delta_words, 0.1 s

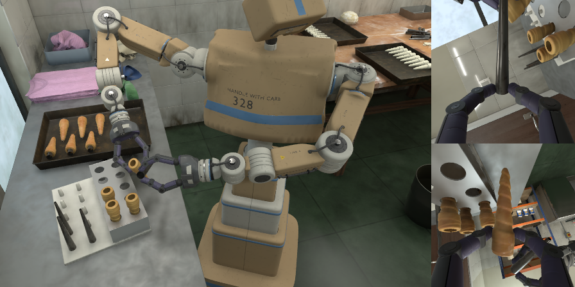R -243 691 734, 37 58 -73, 93 -27 25, 26, tips 0 -21 145, 0 21 146. L -186 615 621, -99 10 1, 10 93 -34, 15, tips 0 14 146, 0 -17 146. Base. Camera 863, 0 63 77, 100 0 0

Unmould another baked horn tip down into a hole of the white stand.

R left 9 up 8 near 12 tipnear 7 cw 6 tipleft 5 close 14t500505499i500493498 L right 0 close 15t500493498i500509497 B500500500
